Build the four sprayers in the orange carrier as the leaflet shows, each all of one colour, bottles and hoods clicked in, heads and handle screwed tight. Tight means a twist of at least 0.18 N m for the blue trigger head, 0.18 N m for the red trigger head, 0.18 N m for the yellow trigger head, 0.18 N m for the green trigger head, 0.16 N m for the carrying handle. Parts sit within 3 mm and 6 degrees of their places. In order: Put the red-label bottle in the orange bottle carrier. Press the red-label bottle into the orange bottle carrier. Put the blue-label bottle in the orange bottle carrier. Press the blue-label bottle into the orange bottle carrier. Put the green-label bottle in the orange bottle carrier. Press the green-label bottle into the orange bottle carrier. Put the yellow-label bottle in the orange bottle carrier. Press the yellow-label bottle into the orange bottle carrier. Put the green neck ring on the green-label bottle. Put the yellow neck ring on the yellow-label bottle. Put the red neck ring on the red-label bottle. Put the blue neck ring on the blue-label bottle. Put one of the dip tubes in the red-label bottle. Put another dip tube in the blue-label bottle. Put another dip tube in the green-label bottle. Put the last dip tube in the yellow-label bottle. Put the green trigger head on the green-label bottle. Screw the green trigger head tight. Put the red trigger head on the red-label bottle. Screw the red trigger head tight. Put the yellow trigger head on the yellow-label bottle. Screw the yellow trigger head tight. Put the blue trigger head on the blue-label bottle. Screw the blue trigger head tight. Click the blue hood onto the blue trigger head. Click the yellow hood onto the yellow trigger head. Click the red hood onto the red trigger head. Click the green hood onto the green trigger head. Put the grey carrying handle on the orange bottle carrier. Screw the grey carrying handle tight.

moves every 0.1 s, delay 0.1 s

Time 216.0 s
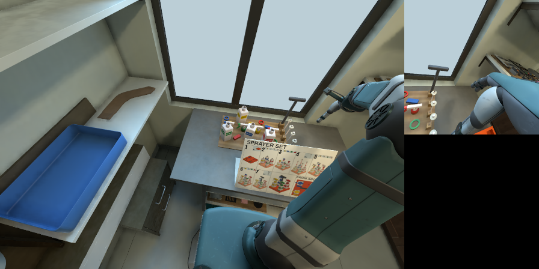C552 R637625373492597521582495557096t515488623i524605624m506606625e568542280

R481505510505502503500t500514501i500486501m500488500
R484503510504502503500t500513500i500489500m500488500
R483505511505502503500t500512500i500489500m500488500
R477515515507503505500t500512500i500490500m500488500
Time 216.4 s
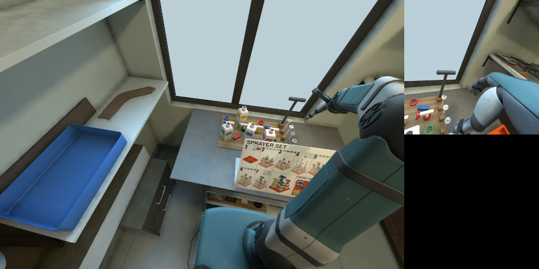C552 R629628378488595529584494554070t515504624i524587626m506590625e566542280

R470526518509504506500t500511500i500491500m500488500
R470537519509504507500t500509499i500497499m500496499
R472544517508503506500t500502500i500497500m500496500
R474548516507502506500t500504500i500496500m500496500
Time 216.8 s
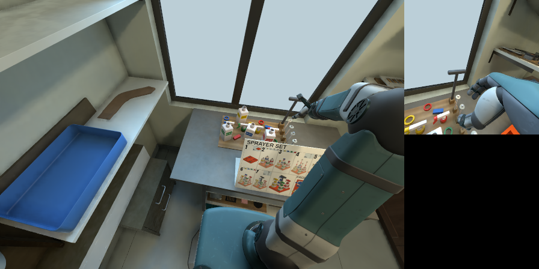C552 R617640386482589541587496548046t515517624i524578625m506579625e566543285

R476549514506502506500t501517497i499489499m500489498
R478549513506502506500t500507499i500497499m500497499
R480547512506502505500t500495501i500504500m500503501
R486539508504502504500
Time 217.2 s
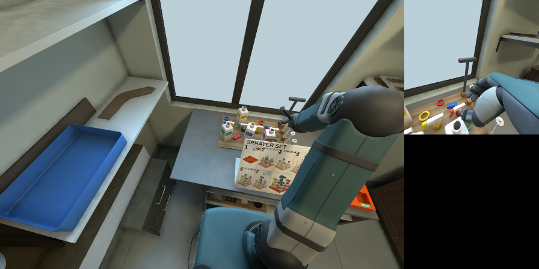C552 R607660392476584549589499545030t516527623i523571625m506572624e569551297

R491529505503501502500
R496515502
hold
R500500500
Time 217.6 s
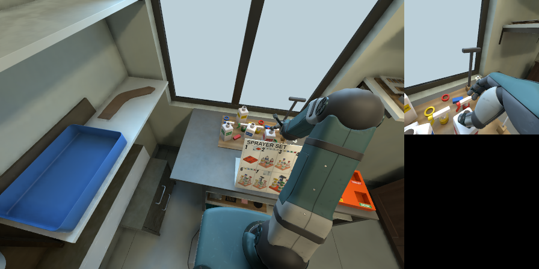C552 R604670394474581553590500544044t515518625i523576625m506576626e571558305

hold
R500502500
R500512499
R499523498
R499526499
